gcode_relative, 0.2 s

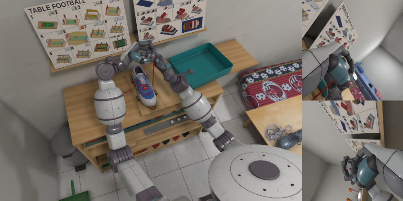R 794 11 1168, -25 57 78, 96 24 13, 0, tips 24 50 133, 29 65 135, 9 56 79. L 787 4 1201, -48 -88 -6, -86 48 -16, 0, tips 26 -49 134, 30 -64 135, 8 -56 80. Base. Camera 176 271 1826, 51 -20 -84, -37 -93 0

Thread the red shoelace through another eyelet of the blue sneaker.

T2 M100 (thumb) -1.2 10.2 3.0
T2 M100 (index) -2.3 -12.0 2.9
T2 M100 (middle) 0.0 0.4 9.5
